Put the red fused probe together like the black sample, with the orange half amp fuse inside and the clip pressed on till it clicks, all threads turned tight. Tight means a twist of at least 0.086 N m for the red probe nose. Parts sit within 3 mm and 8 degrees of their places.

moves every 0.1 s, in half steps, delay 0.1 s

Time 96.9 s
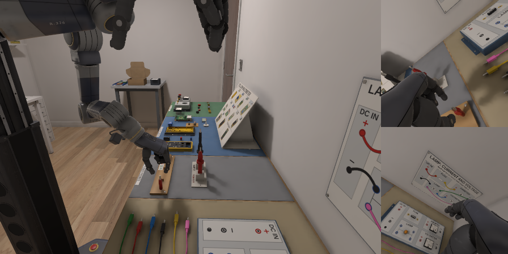C522 R491499315500600500599500487096t515488623i521606624m504606625r487607622l472604602e452480382 L472601394507600500400507498015t516474624i516433625m506457574r490460566l479461560e393566454

L500542500t501491498i501508498m500500498r500500498l500500499
L498532502t501485496i502513496m500500497r500500497l500500497
L498520502t501482494i502517494m500500497l501500497
L498508500t499509503i498491503m500500502r500500502l500500502
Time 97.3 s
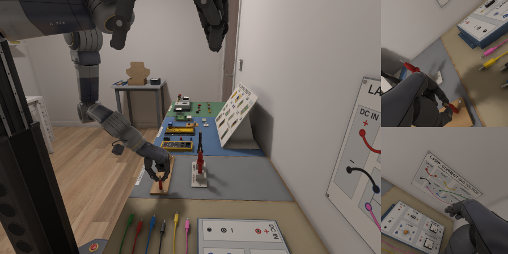C522 R491499315500600500599500487096t515488623i521606624m504606625r487607622l472604602e452480382 L473608395507600500400507498000t516462622i517443622m506457571r490460563l479461557e392566455

Lt499512503i498489503m500500502r500500502l500500502
Lt499513503i498488503m500500502r500500502
Lt500505501i500496501m500500502r500500501l500500501
Lt500499500i500501500
